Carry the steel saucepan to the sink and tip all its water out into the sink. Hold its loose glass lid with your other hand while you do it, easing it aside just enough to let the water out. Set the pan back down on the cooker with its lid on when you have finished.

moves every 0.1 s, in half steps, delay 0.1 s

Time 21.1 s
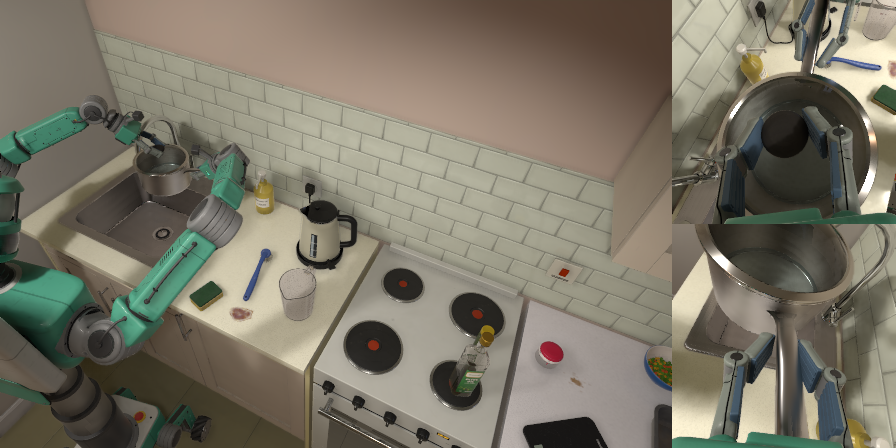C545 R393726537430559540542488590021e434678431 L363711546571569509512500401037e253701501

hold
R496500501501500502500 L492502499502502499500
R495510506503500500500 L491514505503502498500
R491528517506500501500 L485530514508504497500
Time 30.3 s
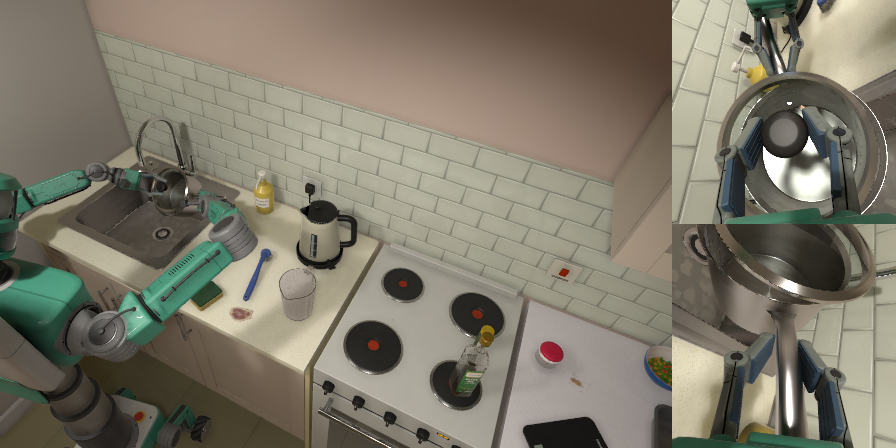C545 R385771557455548576519423560021e440707445 L350762559593536509480568429037e230752504

R506486511475496527500e470496520 L513480517469484509500
R503446520474496535500e466480524 L512456519472484506500
R501438514474498535500e463476524 L506452511472482506500
R502442503478504524500e472478516 L507444502473482508500
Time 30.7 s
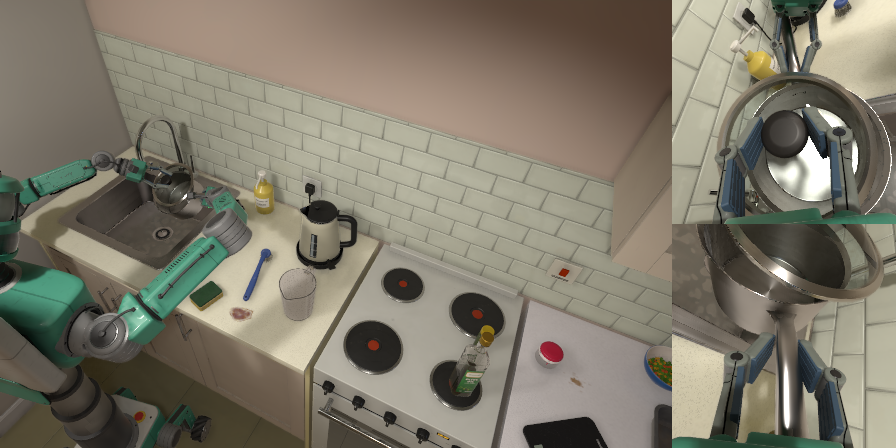C545 R387770559445553565528439574021e436705448 L354757564589545510486547413037e237744506

R505446486478504517500e484478505 L507434490472482509500
R509430478479502519500e490474497 L509422475472482509500
R512420466479500519500e496468488 L511414469473482511500
R513412457479500519500e501466482 L517410467476484511500
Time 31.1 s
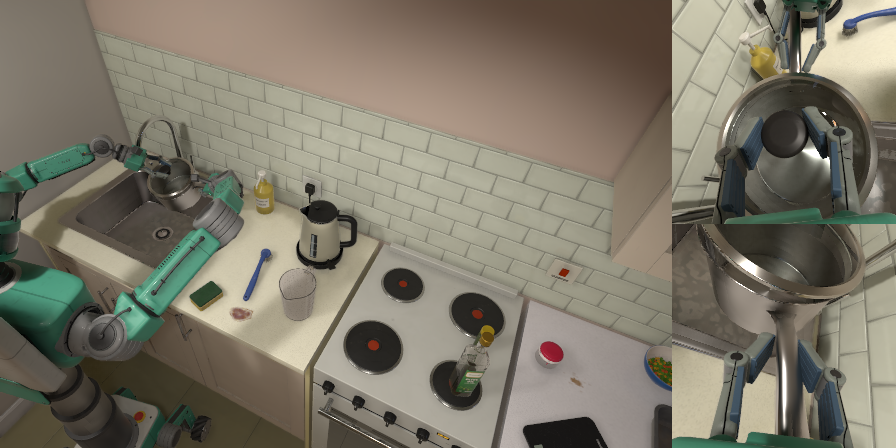C545 R389758557440558555535457583021e431696447 L356743561584554511496526404037e241731507

R515410453481502517500e504466476 L520410464479484511500
R514412449483502518500e509468473 L521414461480484510500
R511416449485500517500e509472473 L518414458483486508500
R508420451488500514500e508474474 L512418460486490508500
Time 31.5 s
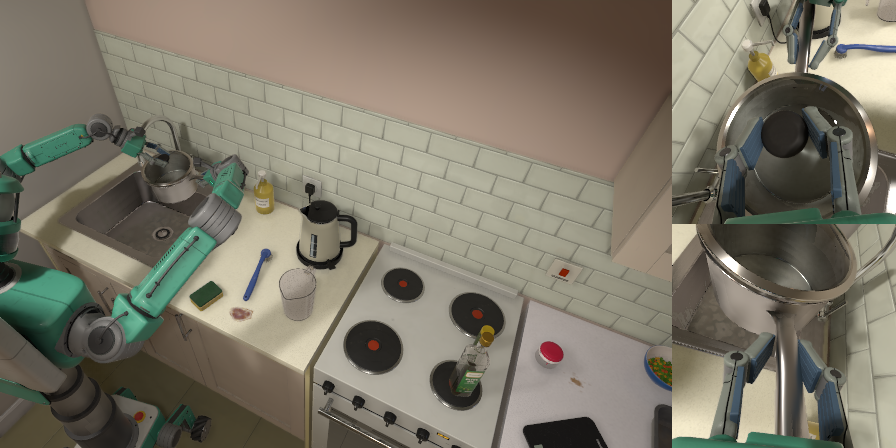C545 R393740547433559546539475589021e432686440 L361725554577563511506509401037e248714505

R505434458490500510500e507484480 L509428465489492506500
R504446466492500509500e506492485 L505442471491492505500
R502462476496500508500e507498492 L503460480
R499474486499500506500e506504501 L500474487498498501500
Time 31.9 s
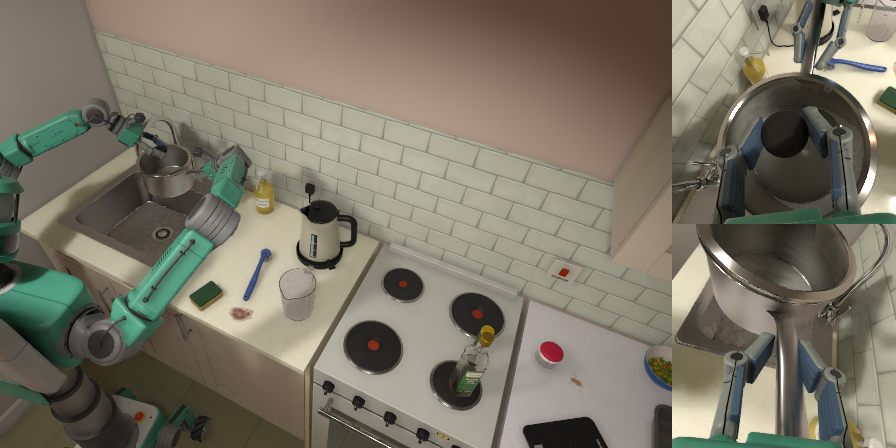C545 R395728539430559541540485590021e433679433 L364712547573568510512502401037e254703502

R497486492e505510509
Re503512510
Re503512510
Re503512510 L494494495500500500500
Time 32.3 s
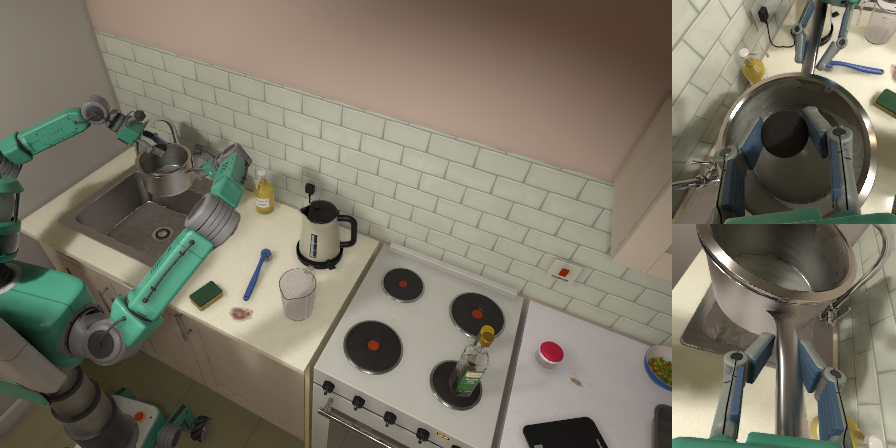C545 R395727538430559541540485590021e433677431 L365710547573568510513501401037e255701501

Re504514512 L495492494
Re504514512
R496492495501500504500e503514510
Re503514510 B499496498
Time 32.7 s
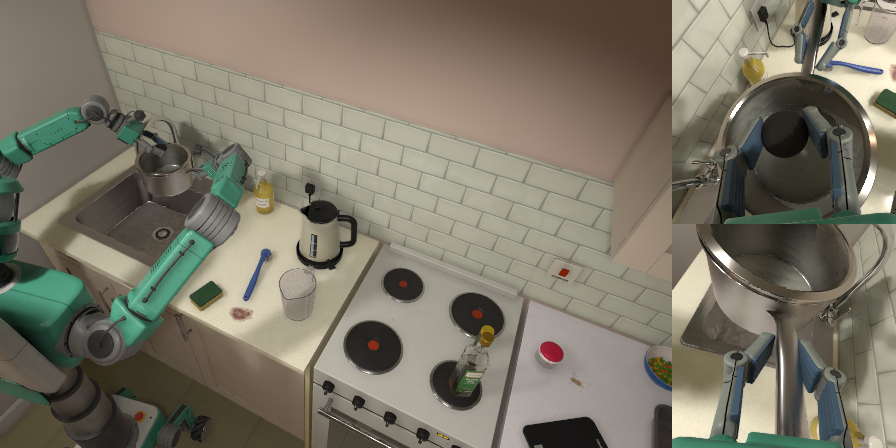C545 R395727538430559541540485590021e433677431 L365710547572568510513501401037e255701501

Re503514510 B498489494
Re503512510 L500494493500500500500 B497481491
R510494490e501510512 B496473487
Re501512512 B494466484
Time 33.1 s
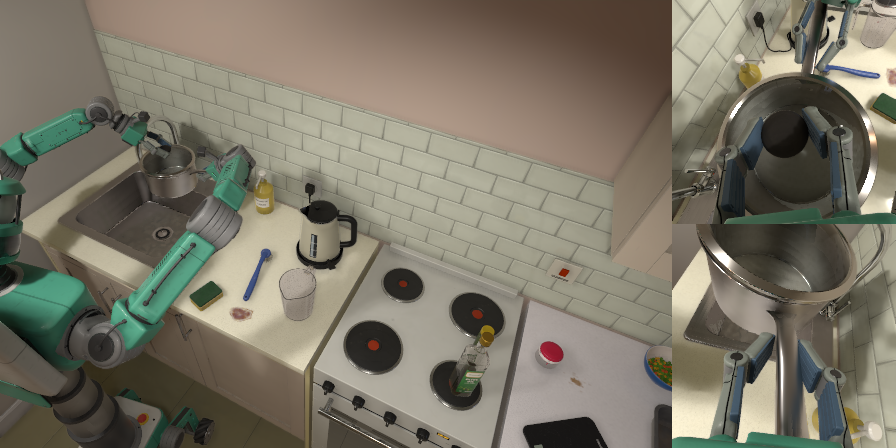C545 R401726535431559542542486590021e438678428 L371710544573568508511500401037e261701500

Re503514513 B493461480
Re501512514 B492455477
Re497508515 B491450475
Re497510515 B489446472
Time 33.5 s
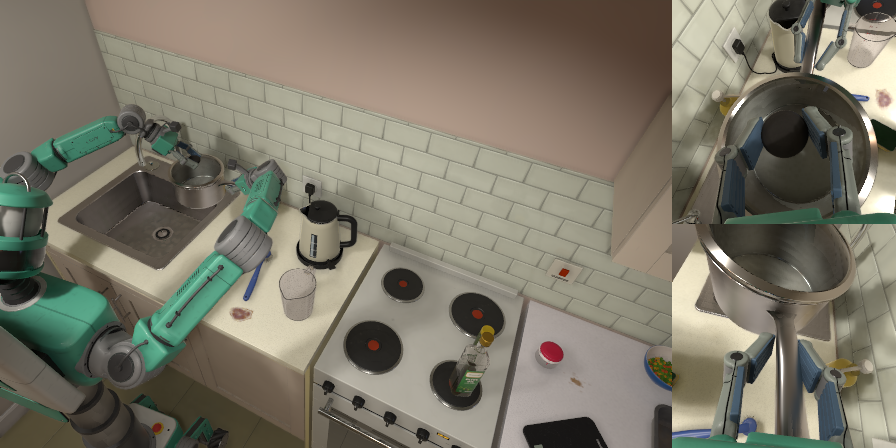C545 R429727520434559546548486587021e456678412 L399710531573568503504500400037e284701495

Re498510514 B488442470
Re501512514 L495492494 B488438468
Re501510514 B488434466
Re503512513 B487432465
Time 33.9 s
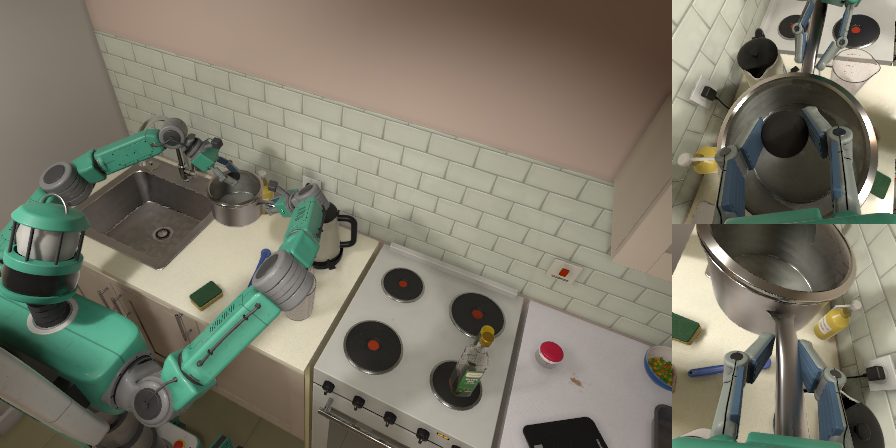C545 R463726496438559552556486582021e480678387 L435710510573568496495500400037e316701485

R502494493502500506500e503512513 B486431465
Re503512513 B486431464
Re504512512 B486430464
R494492495e504512512 B487431465
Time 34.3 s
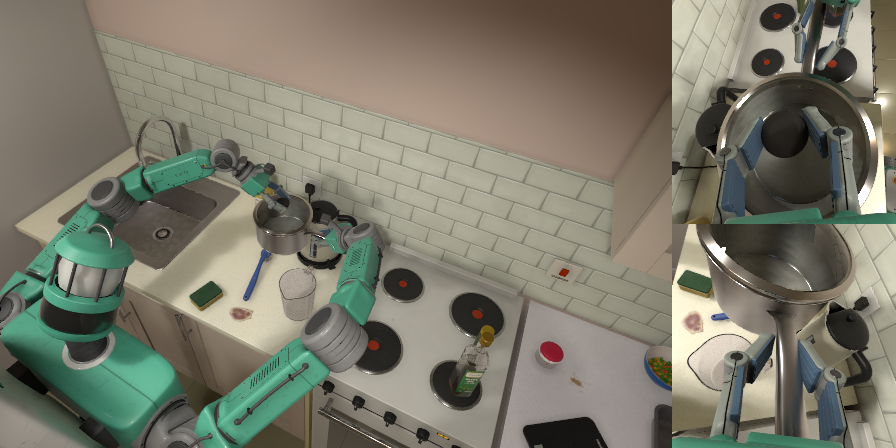C545 R503727464444558559565486575021e506677355 L476710481572568488484500401037e353701470

Re506514511 B487433466
Re506514511 B487436467
Re506514511 B488440469
Re506512511 B489444471
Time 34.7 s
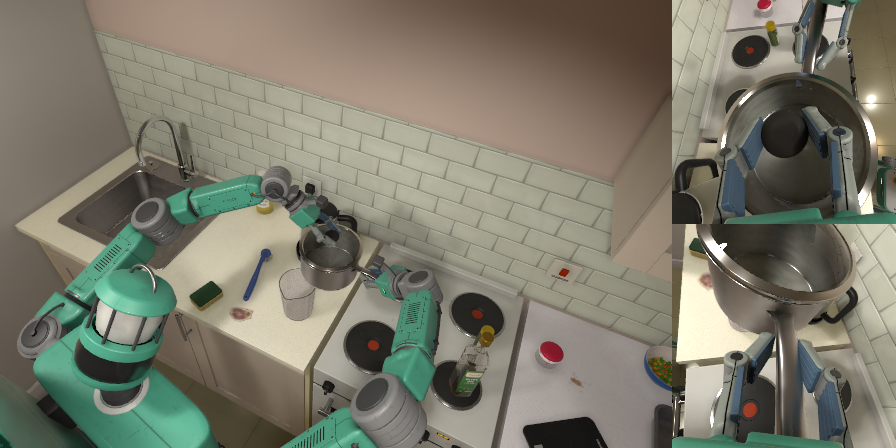C545 R536727430450558564572486568021e528678321 L511710450570569481474501404037e388701452

Re507514510 B490448473
Re509514508 B491452475
Re510514507 B493458478
Re509514505 B494465482
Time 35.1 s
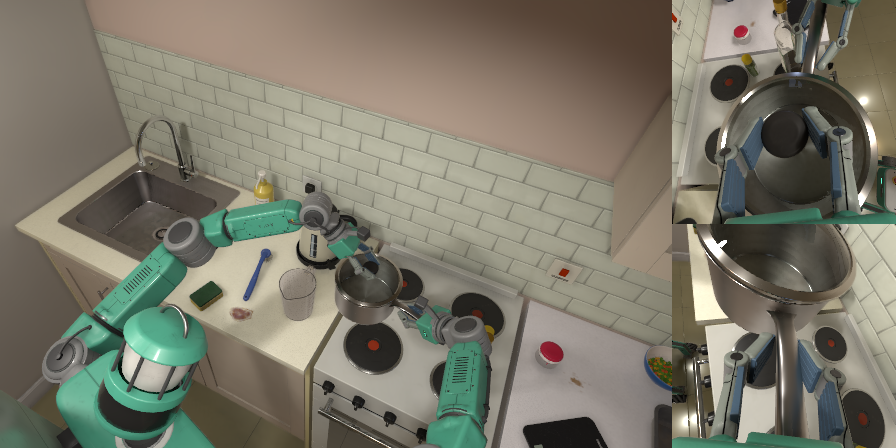C545 R558727402456558568577486562021e542677293 L535710423569569476466501406037e413701435

Re509516505 B495471486
Re509516505 B496478489
R490490503501500502500e511516504 B497486492
Re512516503 B499493496
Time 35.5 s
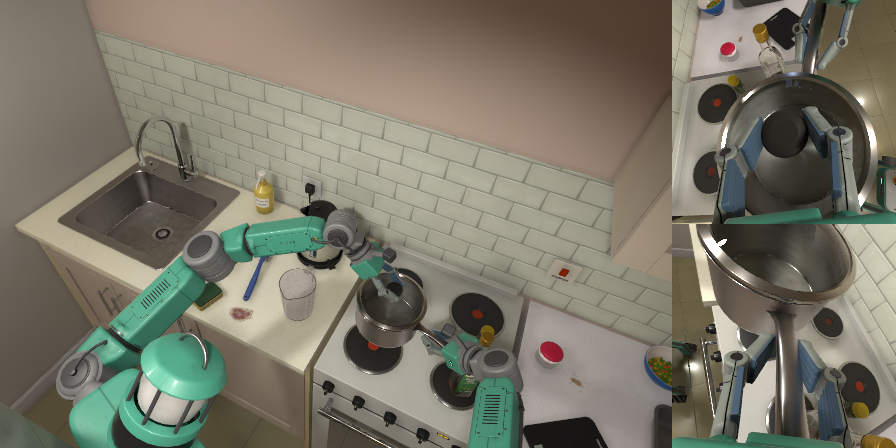C545 R569727386458558570580486559021e549677277 L547710409567569473462501407037e427701425

Re512516503
Re511516501
Re513518500
Re513516500
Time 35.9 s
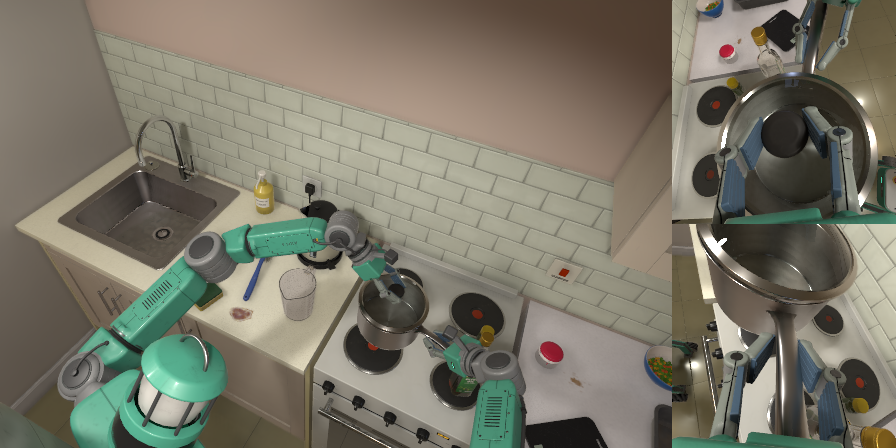C545 R569727386459559569580487559021e550677275 L548710409568568472462500408037e429701423

Re511516501
R501494492504500505500e511516504
Re509514505
Re508512507
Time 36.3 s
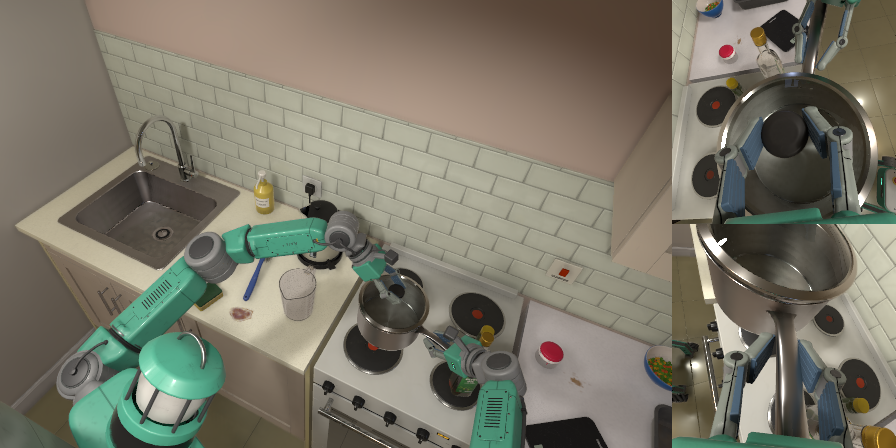C545 R570727386458559569580487559021e551678274 L548710408568568472462501408037e430701422

Re506512508
R493492498504500505500 L492494499
hold
hold
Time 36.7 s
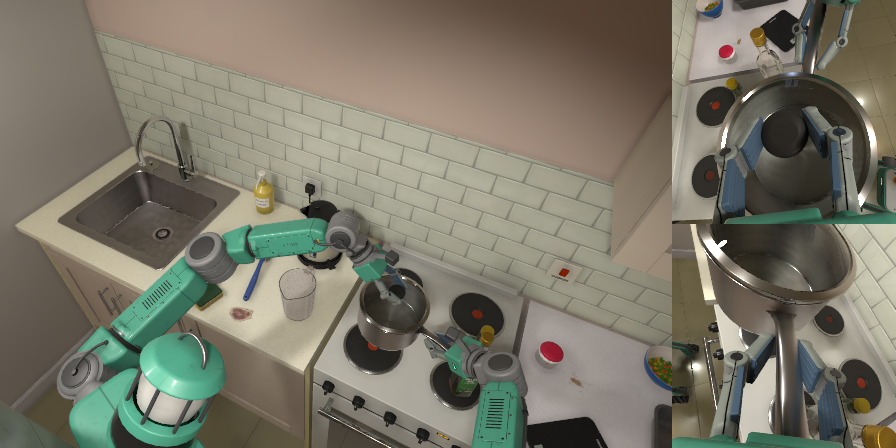C545 R570727385458558570580488559021e551678274 L548710408568568472462500408037e430701422

R496496505 L492498506
R495502516 L493504518
R492520532504506502500 L495522536
R486540544503512500500 L494542555499502498500
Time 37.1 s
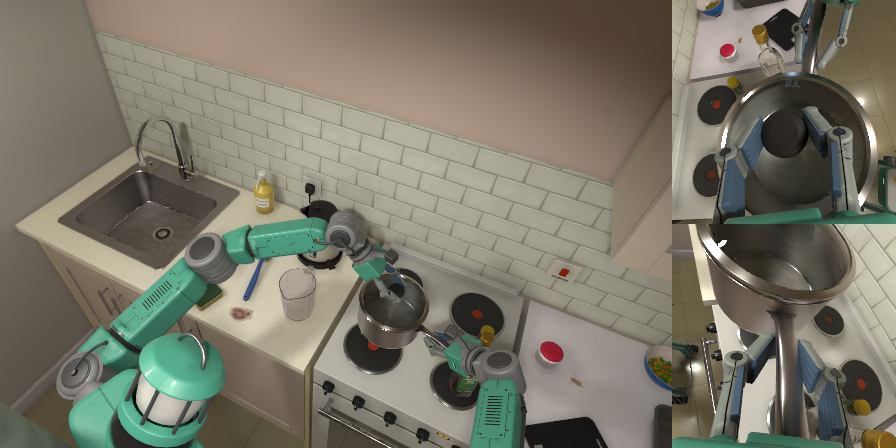C545 R570728388459558570581488558021e551679276 L548712411568568472462501408037e430702423

R480558543501518502500 L494562558
R476570534501522502500 L495572552499502498500
R474578522502522503500 L493580540500502500500
R474582512502520503500 L494582528500504500500
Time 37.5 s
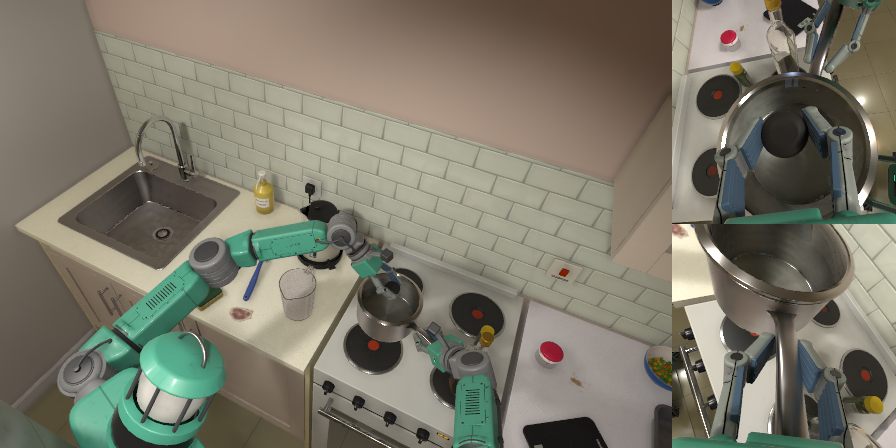C545 R567743397471559575588487545021e551681281 L549727423568568471460500408037e430711426

R479586509502518503500 L495586519
R482590506502514503500 L495588516
R485588504502510503500 L495588514
R487586503504506502500 L495586509500502500500
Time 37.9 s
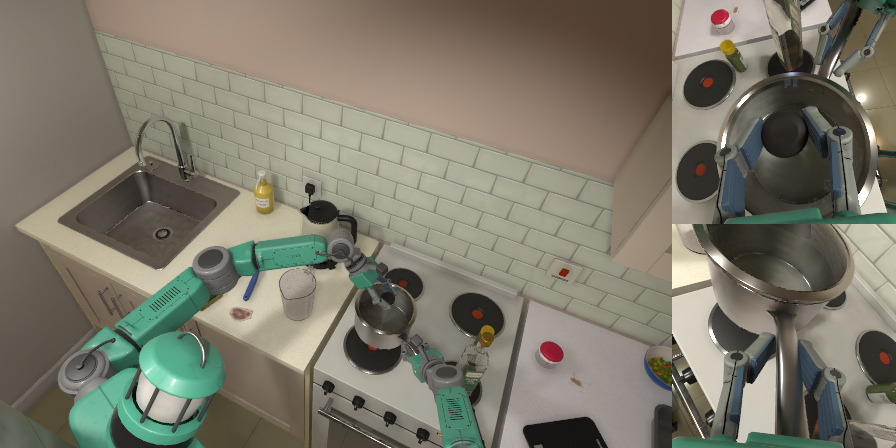C545 R563764400481559578594487532021e554688284 L549748428567568469459500409037e429722429

R490576500504504502500 L492576506
R493562500 L492562503
R494548499 L493548500
R496540498 L493538498
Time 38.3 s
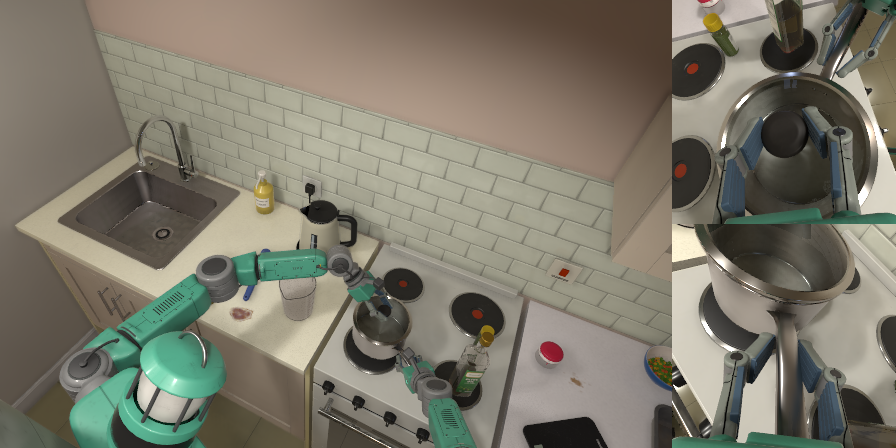C545 R563781401483559579595488530021e559701287 L549765430567568469458500409037e428732430

R496530498503500500500 L493528498
R496524498 L493522498
R493514498 L493514498
R494506499 L493506498
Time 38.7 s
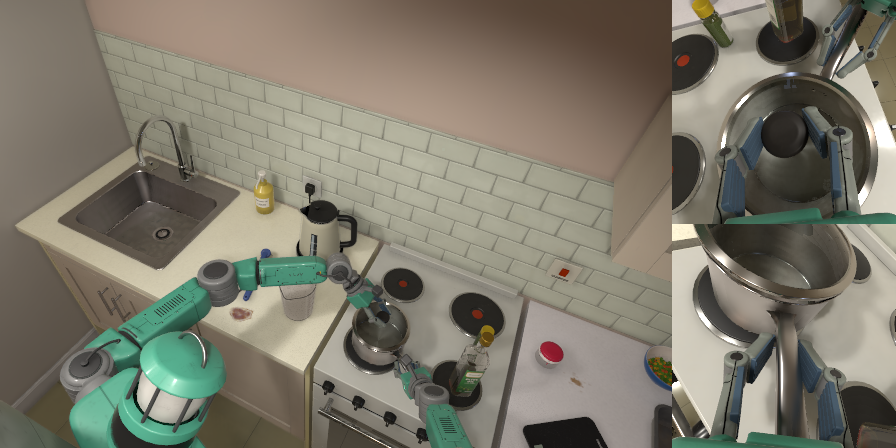C545 R563789401483560579595487530021e561708288 L549773430567568469458500409037e428737430

R496500498501500502500 L493500498
hold
R496500498
hold
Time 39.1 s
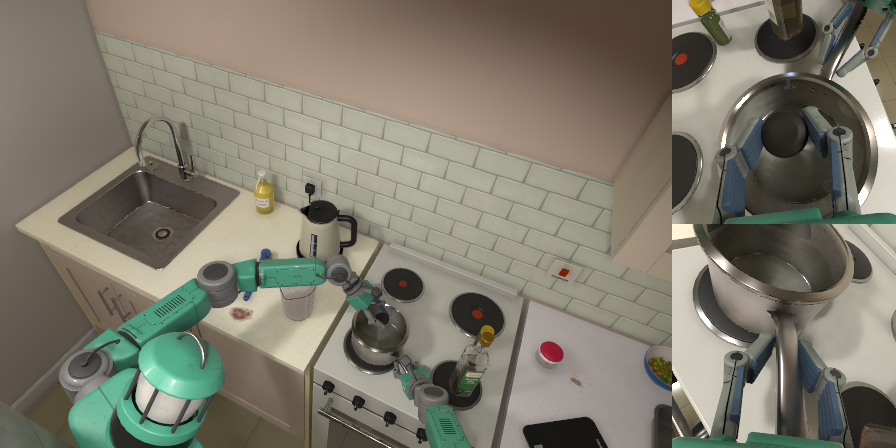C545 R562789401483559579595487530021e561709288 L549774429567568469458500409037e428738430

R496494498504500505500
hold
hold
hold
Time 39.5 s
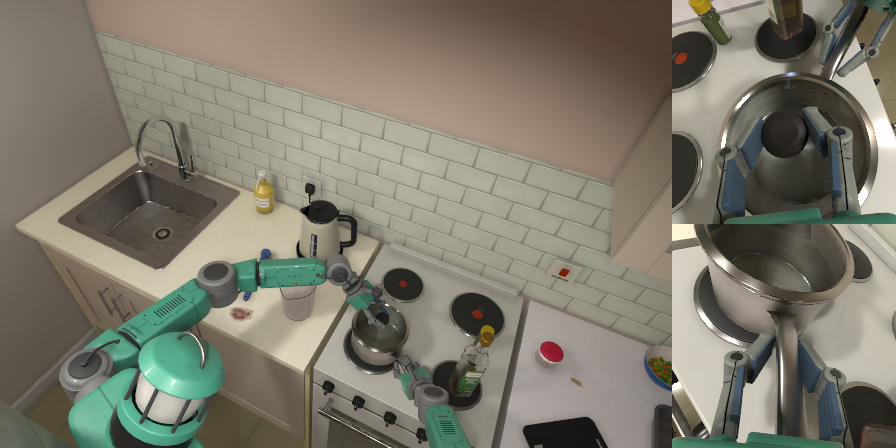C545 R562789401483559579595488530021e561709288 L549774430567568469458500409037e428738430

hold
R496492498
hold
hold
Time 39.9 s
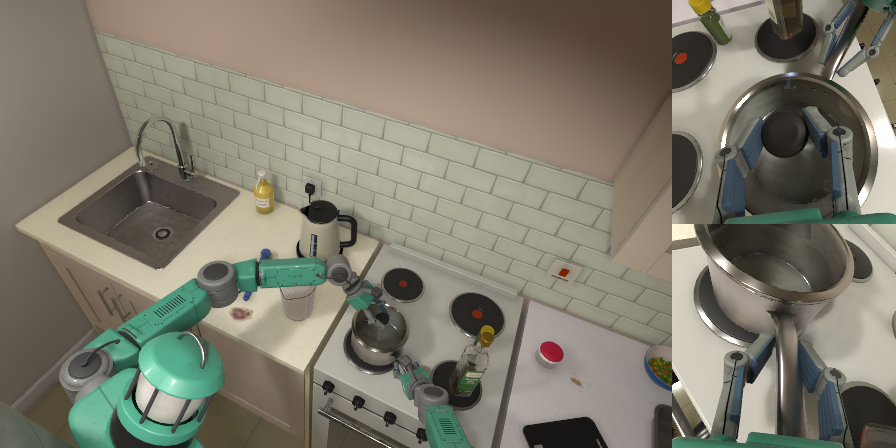C545 R562789401483560579595488530021e561709288 L549774430567568469458500409037e428738430

hold
R497496500500500500534 L496496498502500499528
hold
hold
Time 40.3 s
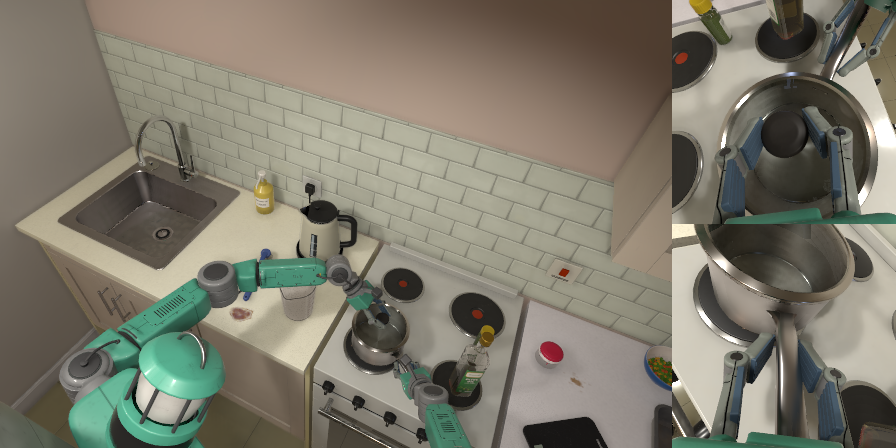C545 R562789401483561578595487530021e561708289 L549774430567568469458500409037e428738430

hold
L496496498500500500500
hold
R498496497 L493496500
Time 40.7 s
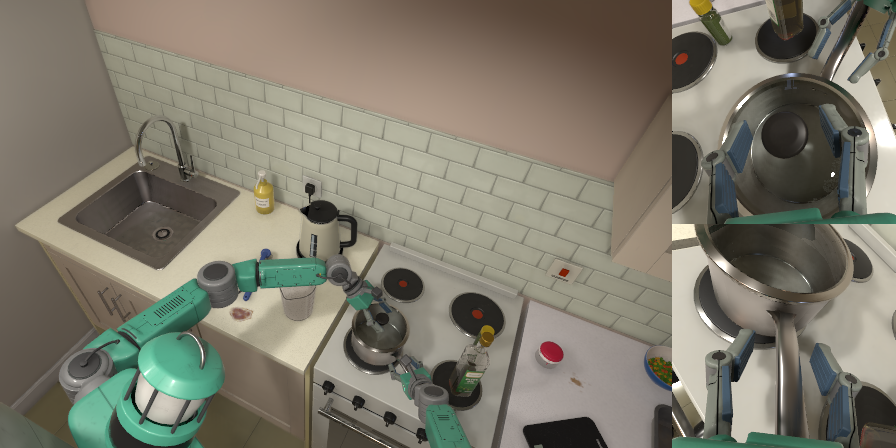C545 R562789401483560578595488530055e561708288 L549774430567568469458500409065e428738430

R500494490500500497500 L487488503
R501486479499500496500 L478476507
R503468462 L466458511
R508452451 L458444515
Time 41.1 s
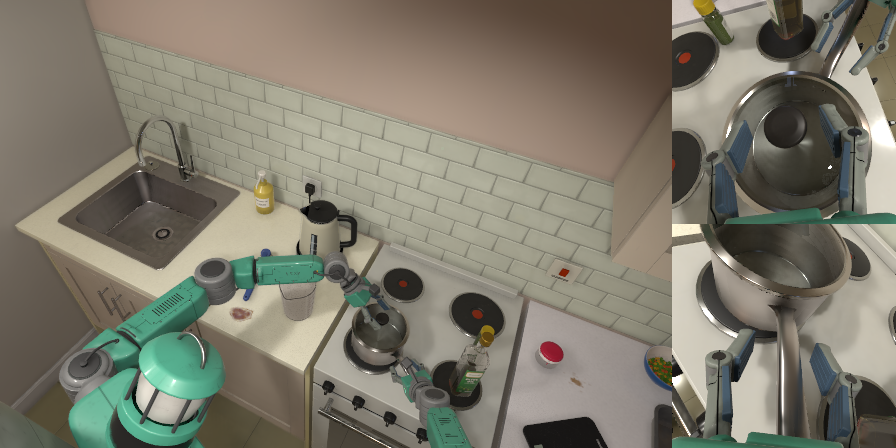C545 R563788398484560578594486530055e561707286 L546771431567568469458500409065e426737431

R508442448 L455432517
R507438450 L458430515
R507438454 L463432514
R506444462 L469438512
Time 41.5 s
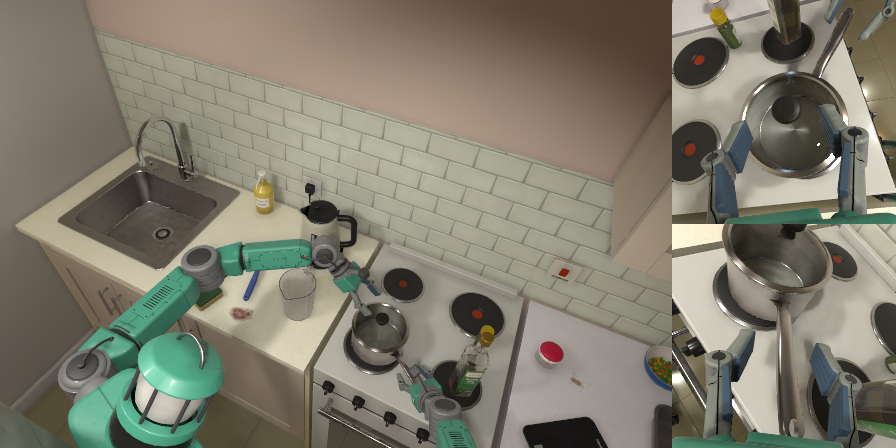C545 R565775386484560578595486530055e561697275 L537757435567568470458501409065e418730437

R503458475 L476454508
R501474484 L485472507
R500488493 L494486502
hold
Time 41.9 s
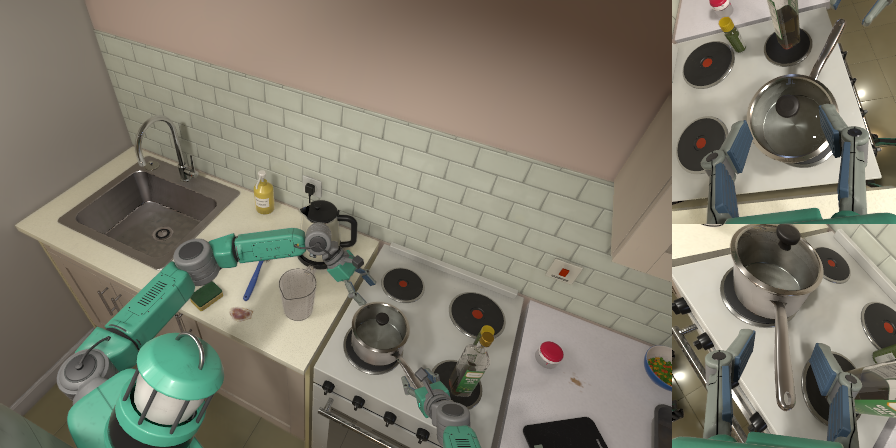C545 R567768381484560578594486530055e559689269 L533749436567568469458500409065e414726439

L497498500
hold
hold
hold
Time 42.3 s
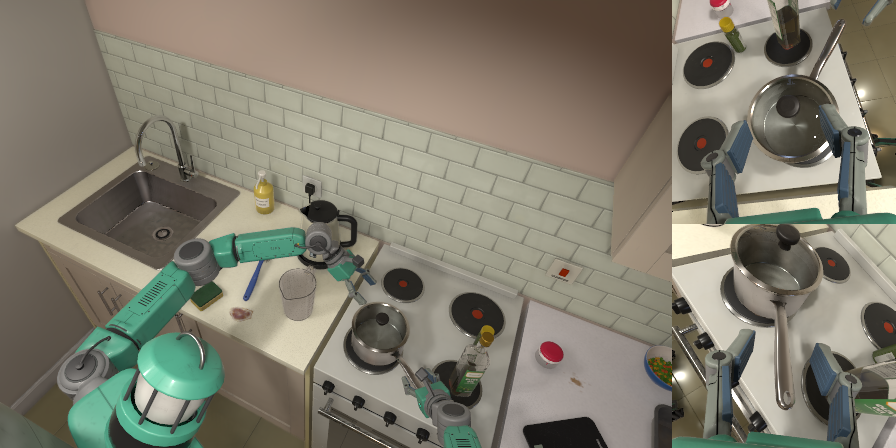C545 R567768381484560578594486530055e558689269 L534749436567568469458500409065e414725439

L496498501
R498498501 L494498502
L494498502
hold
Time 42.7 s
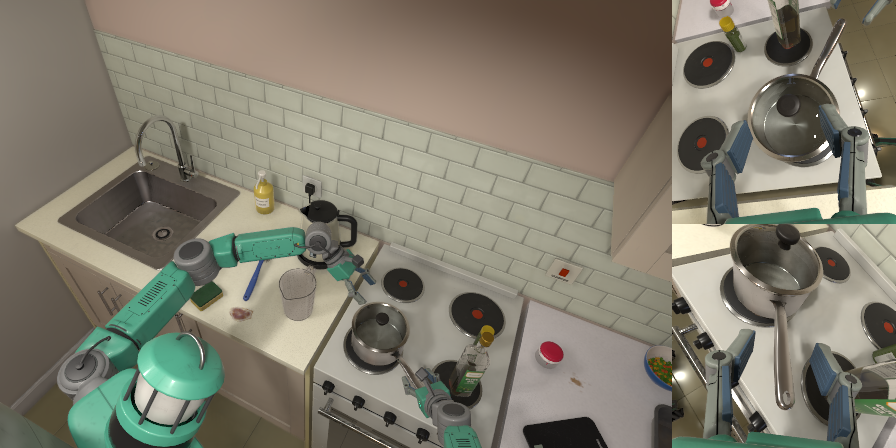C545 R567768381484560578594486530055e558689269 L533749437567568469458500409065e414725439

hold
hold
hold
hold
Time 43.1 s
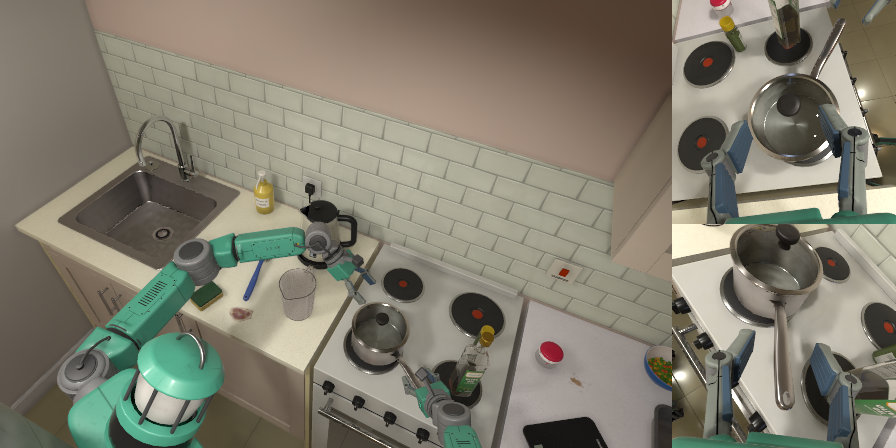C545 R567768381484560578594486530055e558689269 L533749437567568469458500409065e414725439

hold
hold
hold
hold
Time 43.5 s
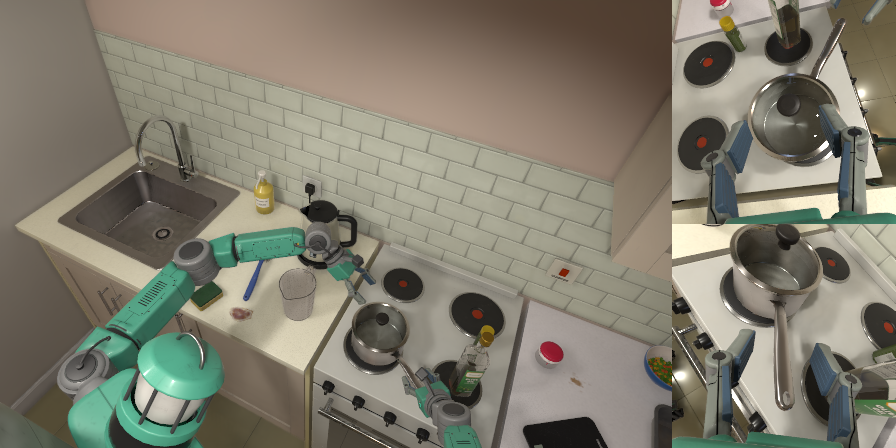C545 R567768381484560578594486530055e558689269 L533749437567568469458500409065e414725439

hold
hold
hold
hold
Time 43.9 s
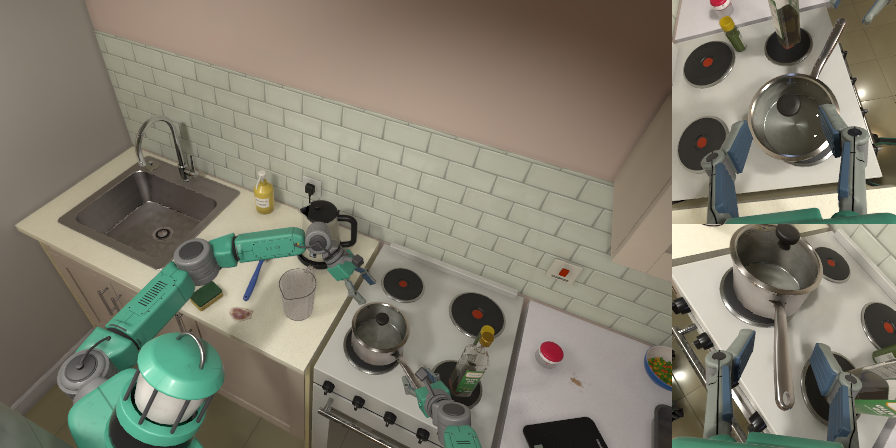C545 R567768381484560578594486530055e558689269 L533749437567568469458500409065e414725439

hold
hold
hold
hold
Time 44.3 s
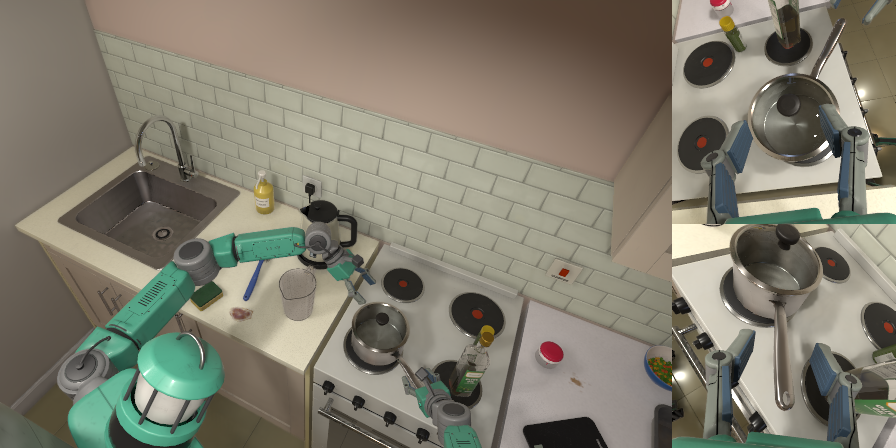C545 R567768381484560578594486530055e558689269 L533749437567568469458500409065e414725439

done
